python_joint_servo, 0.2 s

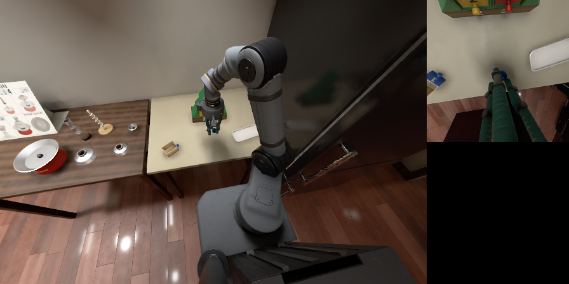R joints 30 -57 22 115 -13 49 -21, 488 70 907, 1 0 -100, 57 -82 0, 33. Torso joints 721. Camera 9 156 1542, 54 -10 -84, -18 -98 0
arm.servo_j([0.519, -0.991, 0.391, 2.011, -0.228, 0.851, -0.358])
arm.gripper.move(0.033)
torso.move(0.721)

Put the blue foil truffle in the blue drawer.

arm.servo_j([0.404, -0.982, 0.412, 1.964, -0.226, 0.880, -0.022])
arm.gripper.move(0.032)
